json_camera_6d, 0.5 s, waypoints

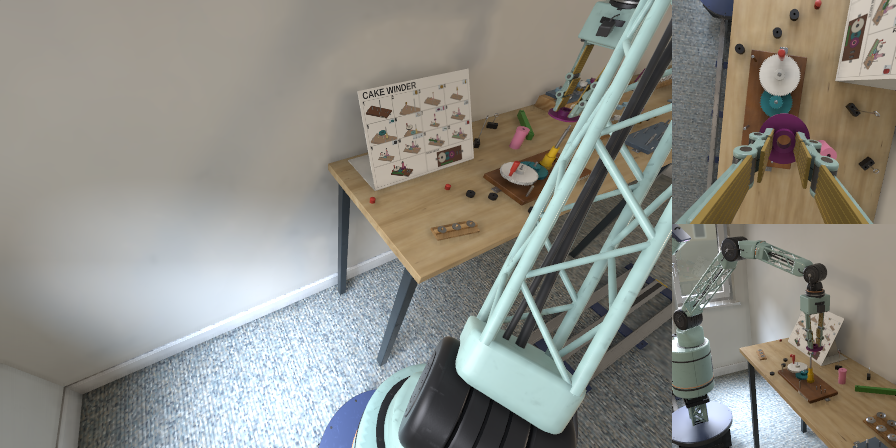R 690 -350 844, 0 68 73, -44 -66 61, 34. Base. Camera 608, 0 -68 -73
{"arm": {"position": [0.690, -0.350, 0.844], "rotation": [-0.896, 0.325, -0.302, -0.444, -0.659, 0.607], "gripper": 0.034}, "base": [0.000, 0.000, 0.000]}

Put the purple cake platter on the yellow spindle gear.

{"arm": {"position": [0.712, -0.328, 0.839], "rotation": [-0.896, 0.326, -0.301, -0.443, -0.654, 0.613], "gripper": 0.024}, "base": [0.000, 0.000, 0.000]}
